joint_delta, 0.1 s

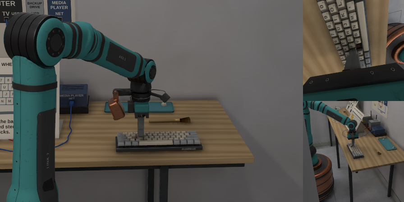R joints -15 0 116 0 64 -123, 605 147 811, 0 0 -100, -67 -74 0, 0. Base. Camera -563 -982 1486, 69 64 -33, 68 -73 1

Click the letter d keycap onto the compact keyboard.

R499500501500499501500 B500500500
